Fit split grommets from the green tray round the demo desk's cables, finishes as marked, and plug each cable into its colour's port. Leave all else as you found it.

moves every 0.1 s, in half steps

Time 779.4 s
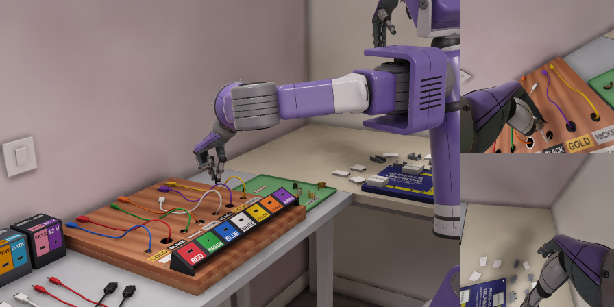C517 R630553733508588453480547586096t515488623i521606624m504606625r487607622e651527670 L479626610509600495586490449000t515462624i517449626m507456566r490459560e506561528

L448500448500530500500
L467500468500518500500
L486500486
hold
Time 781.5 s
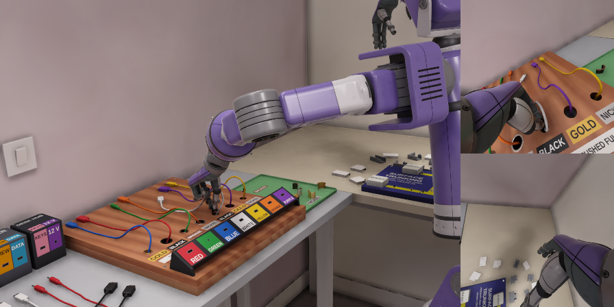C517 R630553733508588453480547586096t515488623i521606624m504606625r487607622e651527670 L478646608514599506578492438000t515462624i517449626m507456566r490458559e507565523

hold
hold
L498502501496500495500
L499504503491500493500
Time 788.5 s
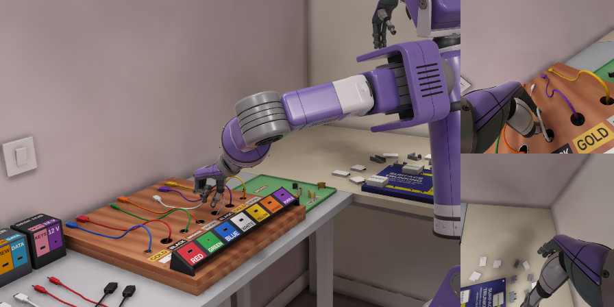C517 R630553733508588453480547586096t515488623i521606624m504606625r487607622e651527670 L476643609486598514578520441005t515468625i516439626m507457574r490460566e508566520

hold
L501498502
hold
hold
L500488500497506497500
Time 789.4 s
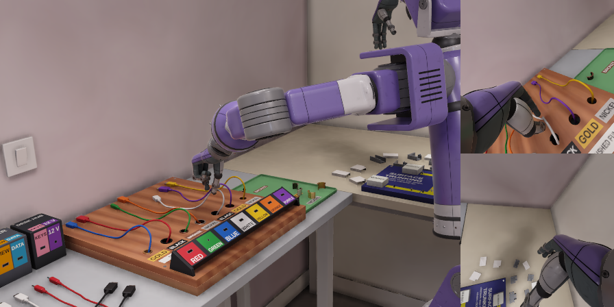C517 R630553733508588453480547586096t515488623i521606624m504606625r487607622e651527670 L478632610498600506559507419005t515467625i516439626m507457574r490460566e509563518

L539456521486570493500
L554474525491574495500
L563486528495578498500
L567496526498576501500e488498529
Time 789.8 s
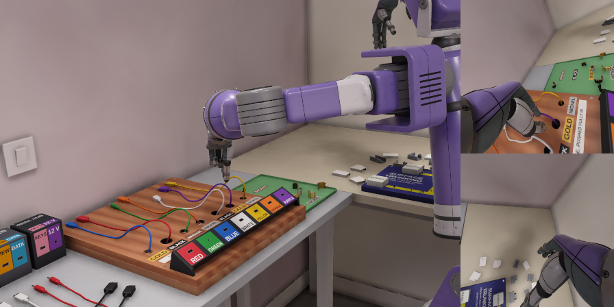C517 R630553733508588453480547586096t515488623i521606624m504606625r487607622e651528670 L490627615501600501508500400005t515467625i516439626m507457574r490460566e508562520

L570500527500576500500e485498537
L569500530500576500500e484500545
L571502529500576500500e484506554
L569500530500576500500e486504560
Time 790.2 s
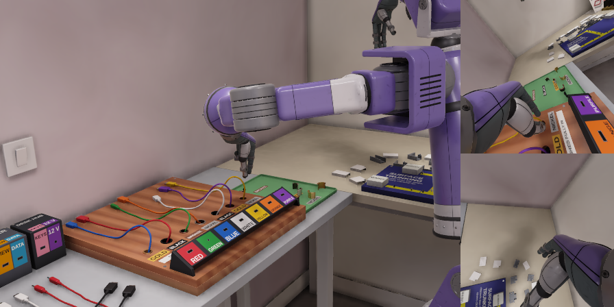C517 R630553733509588453480547586096t515488623i521606624m504606625r487607622e651528670 L505627622501600500453500412005t515467625i516439626m507457574r490460566e505562530

L568500528500576500500e487504568
L568500528500576500500
L568504528500574500500
L563512528502574499500
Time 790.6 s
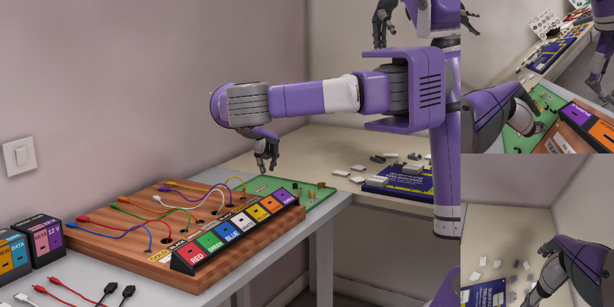C517 R630553733509588453480547586096t515488623i521606624m504606625r487607622e651528670 L520628628501600500413501450005t515467625i516439626m507457574r490460566e503564545

L560526525503574497500
L550546522501572493500e511528591
L543564519502568488500e519536594
L528570515501554487500e524542579
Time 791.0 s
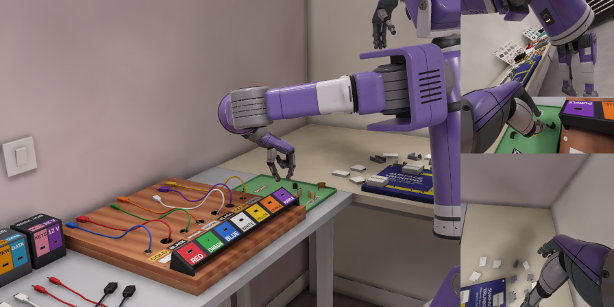C517 R630553733508588453480547586096t515488623i521606624m504606625r487607622e651528670 L531639632508600499400508500005t515467625i516439626m507457574r490460566e506570565

L519568509501544487500e527544567
L510550504501530491500
L505530502500516496500
L503516501499508498500
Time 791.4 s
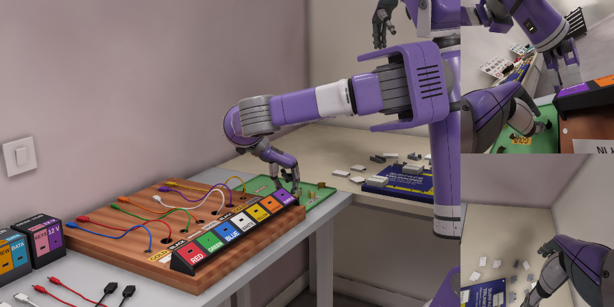C517 R630553733508588453480547586096t515488623i521606624m504606625r487607622e651528670 L533648633514599497403514520005t515467625i516439626m507457574r490460566e510578576

hold
hold
hold
L500504500
L500510500
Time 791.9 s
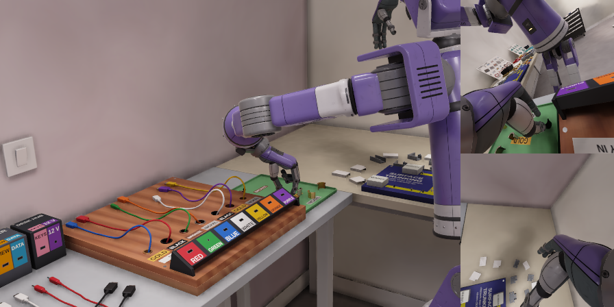C517 R630553733508588453480547586096t515488623i521606624m504606625r487607622e651528670 L533648633514599497403514520005t515467625i516439626m507457574r490460566e511578576

L498518501
L497524499
L497524499
L500520500
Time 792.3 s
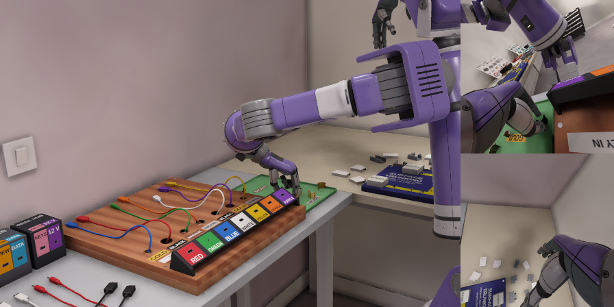C517 R630553733508588453480547586096t515488623i521606624m504606625r487607622e651528670 L533653633514599497403514520005t515467625i516439626m507457574r490460566e512581577

L500514500
L500508500
L500504500
hold
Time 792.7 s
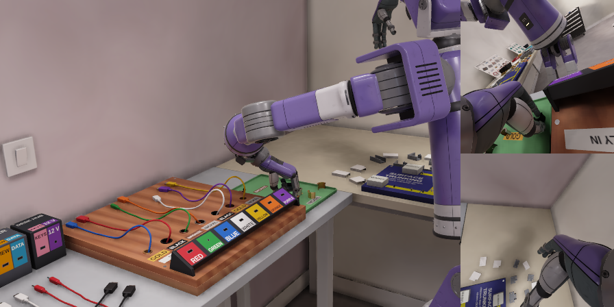C517 R630553733508588453480547586096t515488623i521606624m504606625r487607622e651528670 L533655633514599497403514520005t515467625i516439626m507457574r490460566e513582578

hold
Lt499496500i500503500
Lt500494500i501506500
Lt500494500
Lt500494500i501506500
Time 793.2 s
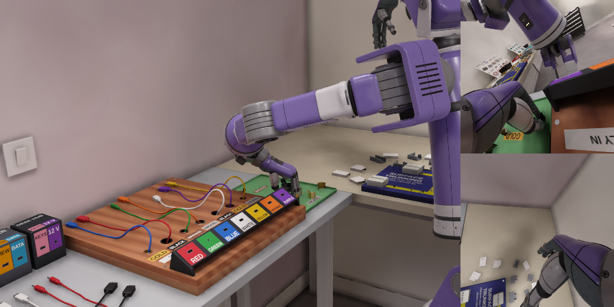C517 R630553733508588453480547586096t515488623i521606624m504606625r487607622e651528670 L533655633514599497403514520000t515462625i516444626m507457574r490460566e513582578

Lt500494500i501506500
Lt500495499i500504499
Lt501493497i501506497m500500497r500499498
Li501504498r500500497
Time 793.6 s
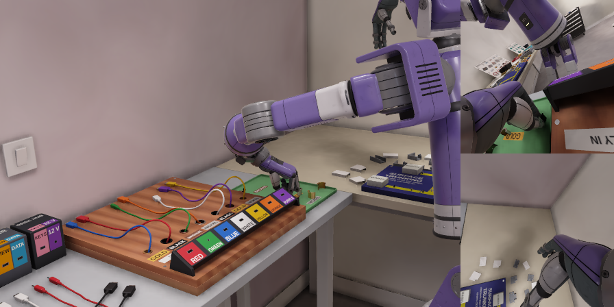C517 R630553733508588453480547586096t515488623i521606624m504606625r487607622e651528670 L533655633514599497403514520000t515461625i517448626m507457573r490460565e513582578

Li500502498m500500497r500500497
Lm500500497r500500497
Li500501499m500500497r500500497
hold
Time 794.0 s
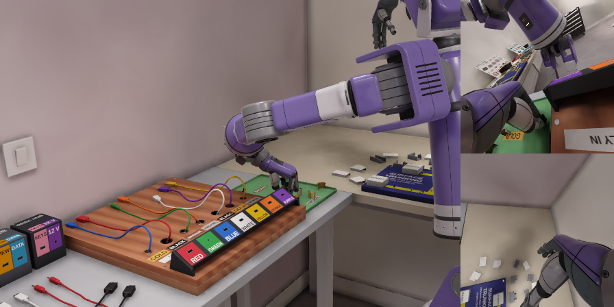C517 R630553733508588453480547586096t515488623i521606624m504606625r487607622e651528670 L533655633514599497403514520000t515462625i517449625m507456568r490460561e513582578

Li500501499m500499498r500499498
L500496500
L500488500
L501476502
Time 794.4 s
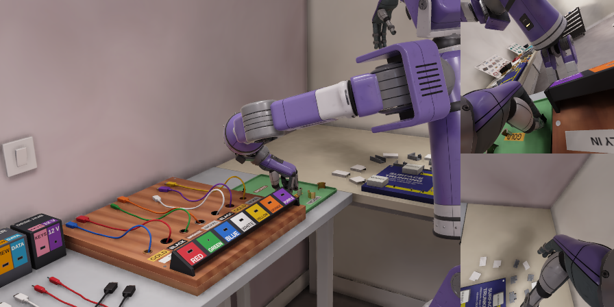C517 R630553733508588453480547586096t515488623i521606624m504606625r487607622e651528670 L533653633514599497403514520000t514462625i517449625m507455567r490459559e512581577

L498462501501496502500e489474489
L493434494501478508500e472454458
L486410486501458513500e462440423
L477406477499440513500
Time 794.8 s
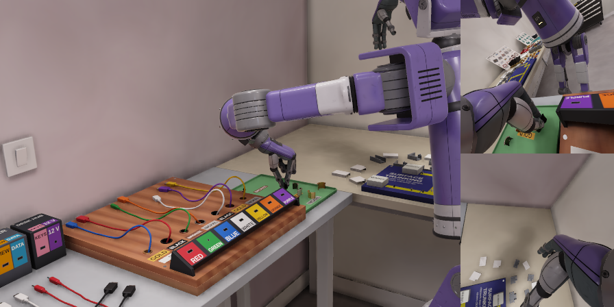C517 R630553733508588453480548586096t515488623i521606624m504606625r487607622e651528670 L530638631507600500400507499000t514462625i517449625m507455567r490459559e507572568

L467416473498428512500
L458444467499424507500
L450466462501422502500
L446486458501422497500e503482393
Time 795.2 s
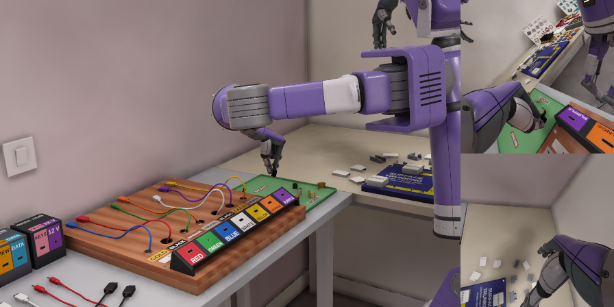C517 R630553733508588453480547586096t515488623i521606624m504606625r487607622e651528670 L520627624502600502417502445000t514462625i517449625m507455567r490459559e503565544

L443494456502422495500e513486395
L440498455505422496500e517490400
L442500455505424496500
L442500455506422498500t503492498i500501499m500500499
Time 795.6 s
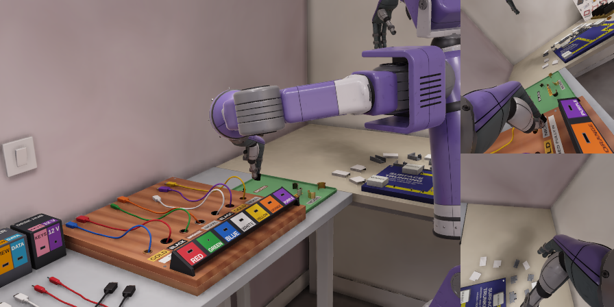C517 R630553733508588453480547586096t515488623i521606624m504606625r487607622e651528670 L508627615502600506461507408000t515462625i517449625m507455567r490459559e507562523

L442502455506422498500
L442500455506422498500
L442500455504422500500
L444500458505424502500
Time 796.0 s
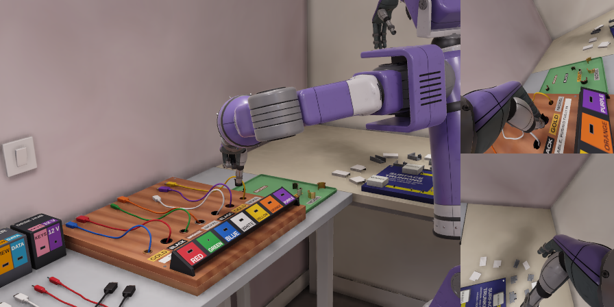C517 R630553733508588453480547586096t515488623i521606624m504606625r487607622e651528670 L495627605498599510518510402000t516462625i517449625m507455566r490459559e514561508

L444500458505422502500
L446500459505428502500
L451500464505434502500
L464498476503452503500e504508494
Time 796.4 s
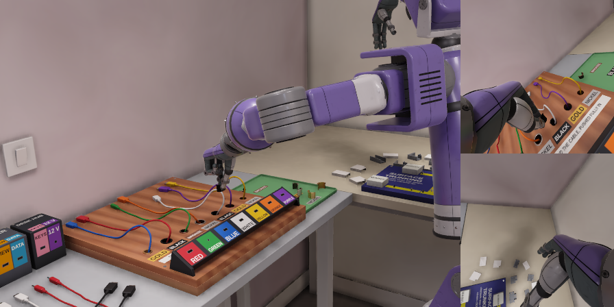C517 R630553733508588453480547586096t515488623i521606624m504606625r487607622e651528670 L484627597491599511563514424000t516462625i517449625m507455566r490459559e518560502

L479500485501470502500
L490500491501486502500
L497496499501496502500
Lt501491497i500500499
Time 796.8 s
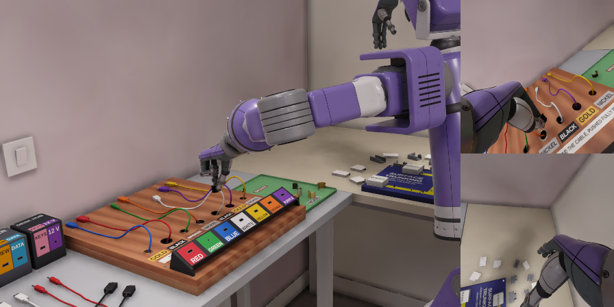C517 R630553733508588453480547586096t515488623i521606624m504606625r487607622e651528670 L482627595489599511570515430000t516462625i517449625m507455566r490459559e518561502

hold
hold
L502506504
L504512509499502503500
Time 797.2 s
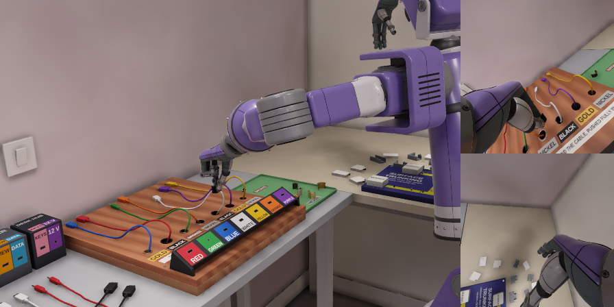C517 R630553733508588453480547586096t515488623i521606624m504606625r487607622e651528670 L482628596489599511569515430000t515461625i517448626m507455566r490459559e518561502

L507524517498504505500
L508536520499504507500
L509548516498504510500
L506558510496502510500
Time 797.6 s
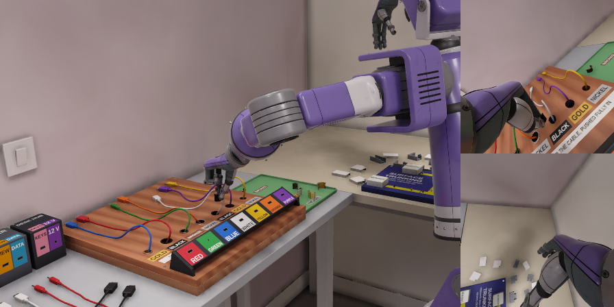C517 R630553733508588453480547586096t515488623i521606624m504606625r487607622e651528670 L484636599483598509566518427000t515461625i517448626m507455566r490459559e514563507

L503560507493500509500e477506540
L501554508492500508500e477508540
L495534513494500500500e483506533
L491518515492500492500e487506525
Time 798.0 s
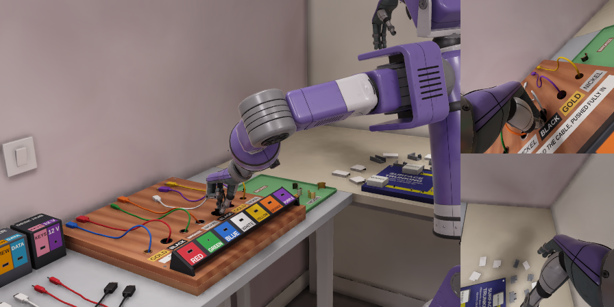C517 R630553733508588453480547586096t515488623i521606624m504606625r487607622e651527670 L483646602482598503566515426000t515461625i516448626m507455566r490459559e510565516

L488498518496500491500e490498517
L490498513496500491500e491498515
L494498511e494498511
L495498509498500496500e494500507
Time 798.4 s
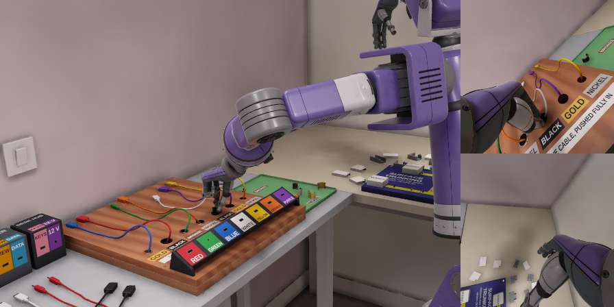C517 R630553733508588453480547586096t515488623i521606624m504606625r487607622e651527670 L482646604486599502567510426000t515461625i517448626m507455566r490459559e509564519

L497498503e496500502
Le498500501
hold
hold
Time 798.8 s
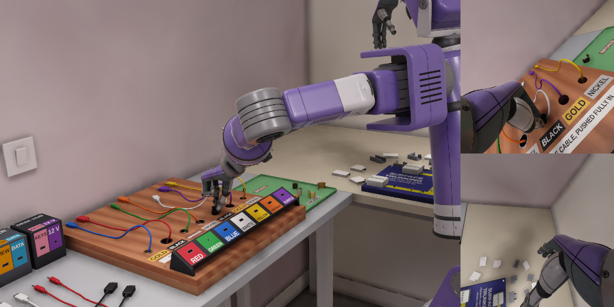C517 R630553733508588453480547586096t515488623i521606624m504606625r487607622e651527670 L481645604487599501567510426000t515461625i516448626m507455566r490459559e509564519

L499502498507486495500
L499502498513474490500
L499502498518470491500
L501502497518472491500
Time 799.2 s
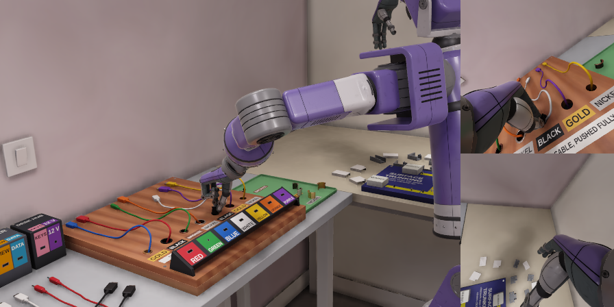C517 R630553733508588453480547586096t515488623i521606624m504606625r487607622e651527670 L481646604492599509580512441000t515461625i516448626m507455566r490459559e509565519

L502502499511482495500
L501502502504492498500
hold
hold
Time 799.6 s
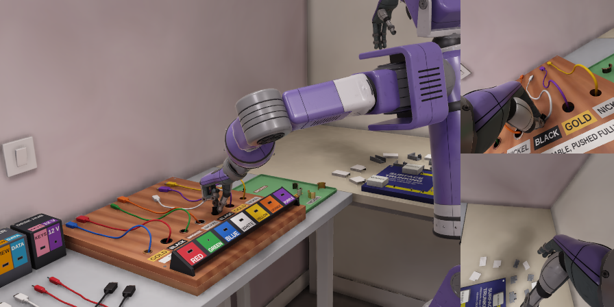C517 R630553733508588453480547586096t515488623i521606624m504606625r487607622e651527670 L482646605493599512583512446000t515461625i516448626m507455566r490459559e509565519

L498502501498502501500
L499502503497502503500
L500502504495500504500
L502502504496500506500
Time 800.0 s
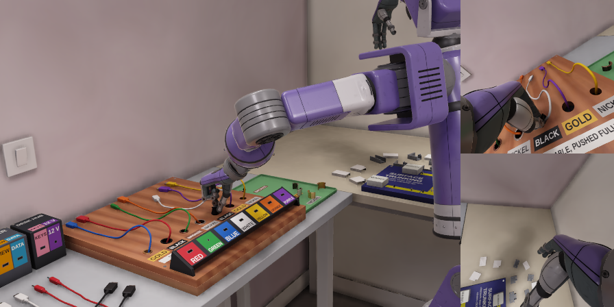C517 R630553733508588453480547586096t515488623i521606624m504606625r487607622e651527670 L481646605491599510583513445000t515461625i516448626m507455566r490459559e508565520

L503502503497500508500
L505502502
L503502501502500504500i500502499
L500504500503502503500t501494498i500500499m500500501
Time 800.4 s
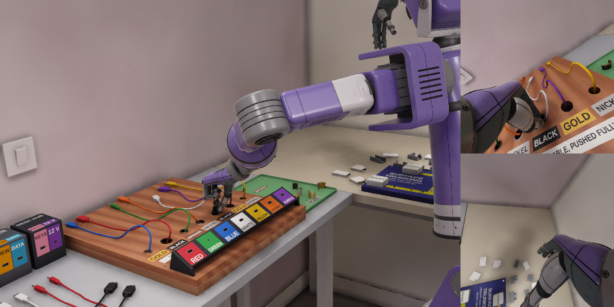C517 R630553733508588453480547586096t515488623i521606624m504606625r487607622e651527670 L482647605487599510582516445000t515461625i516448626m507455566r490459559e508566521

L499504498503502503500i500500499
L499504498504500500500i500500499r500500501
L498504496508498492500i500500499m500501501
L494504496506498482500
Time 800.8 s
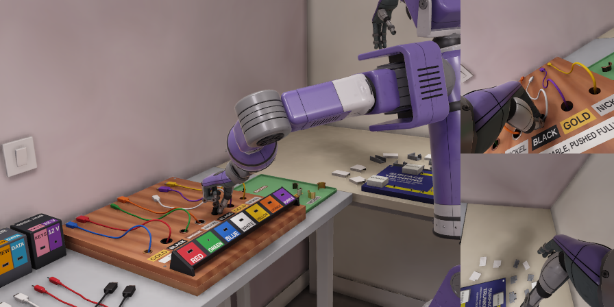C517 R630553733508588453480547586096t515488623i521606624m504606625r487607622e651527670 L482647605490599514583516446000t515461625i516448626m507456567r490459560e509566520

L492504497499500477500
L495504498492500475500
L496506500485498474500
L496506502479498474500
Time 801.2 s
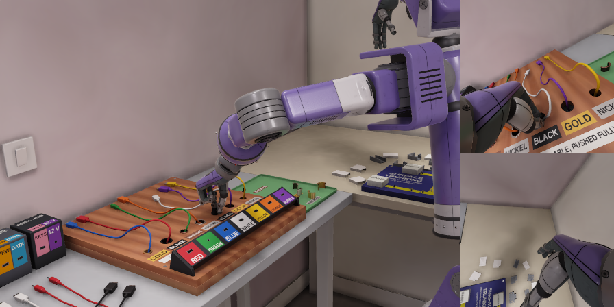C517 R630553733508588453480547586096t515488623i521606624m504606625r487607622e651527670 L481648605509599507584496446000t515460624i516447626m507456568r490459560e508565521

L496508502476500473500e484492539
L496508502477500475500e483490544
L500508500485500485500t501493498i500502498
Li500503498r500500499
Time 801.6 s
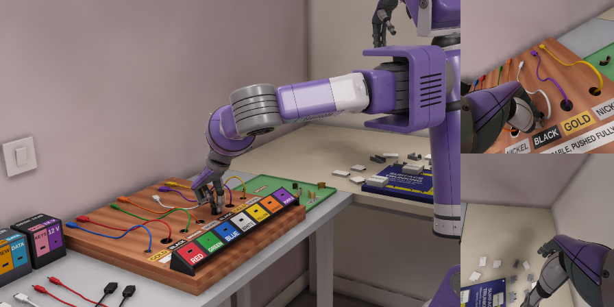C517 R630553733509588453480548586096t515488623i521606624m504606625r487607622e651527670 L481648605522597494582478448000t515460624i516447626m507456568r490459560e506563528

Lm500500499
L502506495497500499500
hold
hold
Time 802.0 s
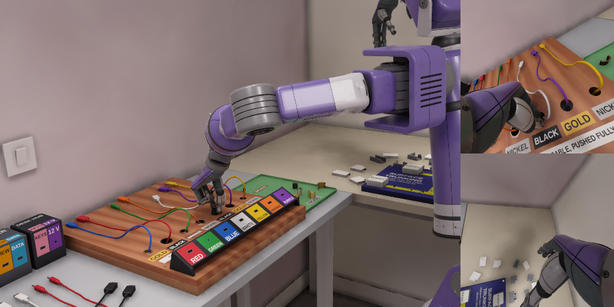C517 R630553733508588453480547586096t515488623i521606624m504606625r487607622e651527670 L481648605523597494582478448000t515460624i516447626m507456567r490459559e506563528

L503502492509500511500
L507498491518500523500
L508498492521500526500
L507500495521500526500
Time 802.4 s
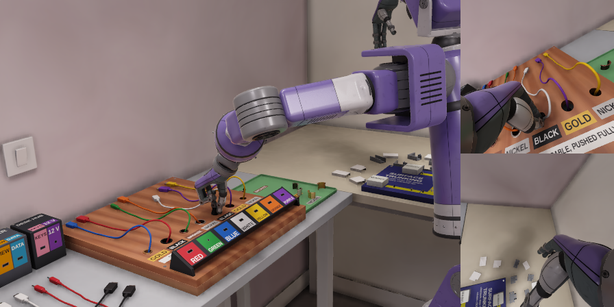C517 R630553733508588453480547586096t515488623i521606624m504606625r487607622e651527670 L481648605508599507584497446000t515461625i516448626m507456567r490459559e507564522

L505500496519502525500
L506496500513504525500
L504490500498514520500
L503486501484524513500
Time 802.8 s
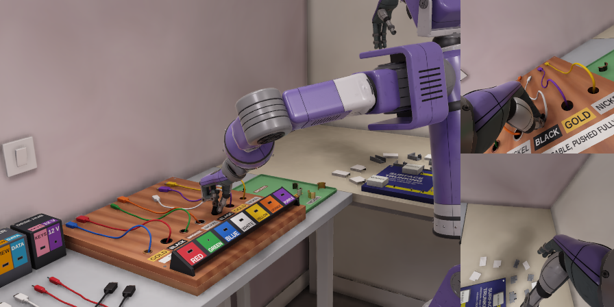C517 R630553733508588453480547586096t515488623i521606624m504606625r487607622e651527670 L481646605492599510579513440000t515461625i516448626m507456567r490459559e509565519

L501490502485518506500
hold
hold
L500496500
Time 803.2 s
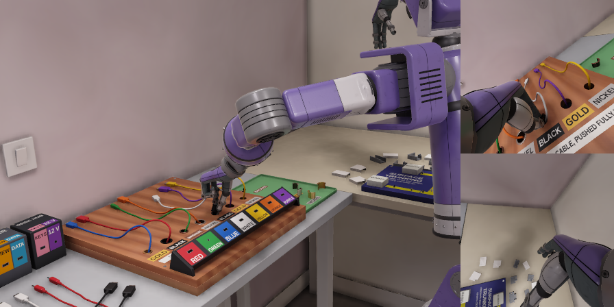C517 R630553733508588453480547586096t515488623i521606624m504606625r487607622e651527670 L481645605491599506575511435000t515461625i516448626m507456567r490459559e509564519

L500492500
L501486497
L502480495
L504472488
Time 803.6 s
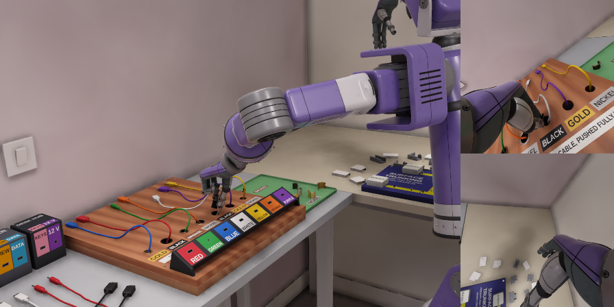C517 R630553733508588453480547586096t515488623i521606624m504606625r487607622e651527670 L482642604491599506576511435000t515461625i516448626m507456567r490459559e509564517

L505468481
L504468479
L504472483
L504480488
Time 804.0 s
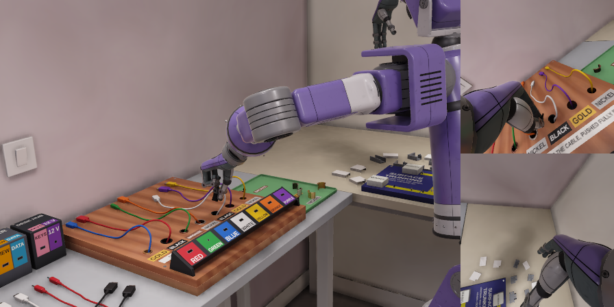C517 R630553733508588453480547586096t515488623i521606624m504606625r487607622e651527670 L483635599491599506575511435000t515461625i516448626m507456567r490459559e513562510

L503488492
hold
hold
hold
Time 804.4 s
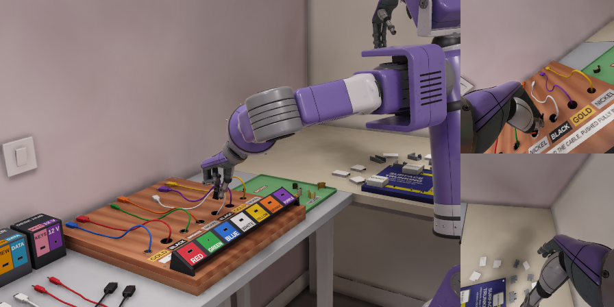C517 R630553733508588453480547586096t515488623i521606624m504606625r487607622e651527670 L483634599491599506576511435000t515461625i516448626m507456567r490459559e513562509

L500492500
L497484503499500498500
L491478521502502490500
L483480544508502482500
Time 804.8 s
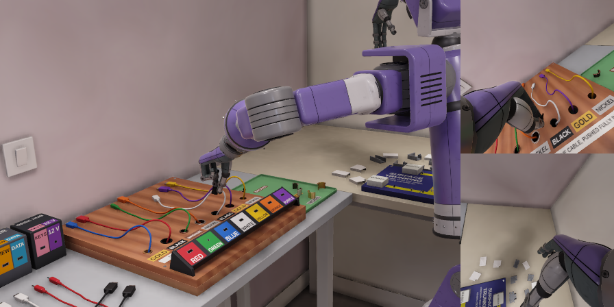C517 R630553733508588453480547586096t515488623i521606624m504606625r487607622e651527670 L482630602496600508576508435000t515461625i516448626m507456567r490459559e513561510

L476492562511504480500
L472504574516504481500
L472508579518504480500
Re500502500 L472508579518504480500e476500568
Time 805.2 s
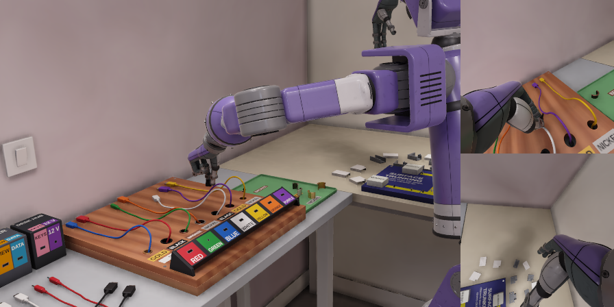C517 R630553733508588453480547586096t515488623i521606624m504606625r487607622e651527670 L477631619512597519574503433000t515461625i516448626m507456567r490459559e508562522

L472508579518504482500e477500570
L470508579518504482500e481504575
L474518569515504483500
L479524559514504486500
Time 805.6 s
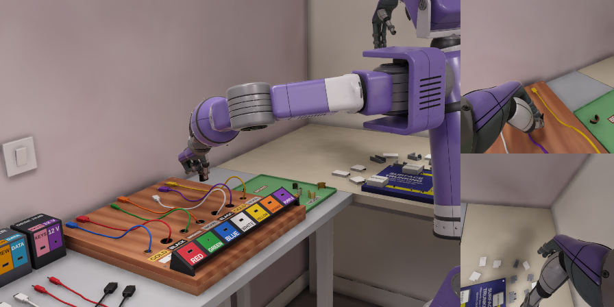C517 R630553733508588453480547586096t515488623i521606624m504606625r487607622e651528670 L472634635526592529572501431000t515461625i516448626m507456567r490459559e504564538

L490538532508502492500
L496544512
L499540503502500499500
L499534498
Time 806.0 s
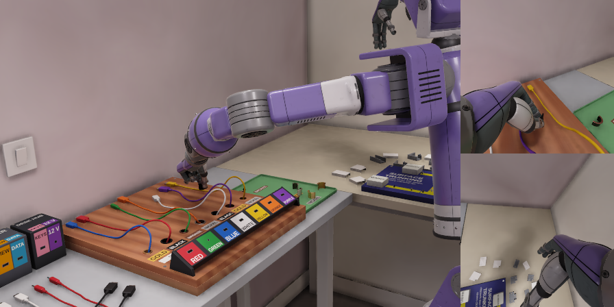C517 R630553733508588453480547586096t515488623i521606624m504606625r487607622e651528670 L471642639529590531572501430000t515461625i516448626m507456567r490459559e504569545

L499526498
L500516500
L500508500
hold
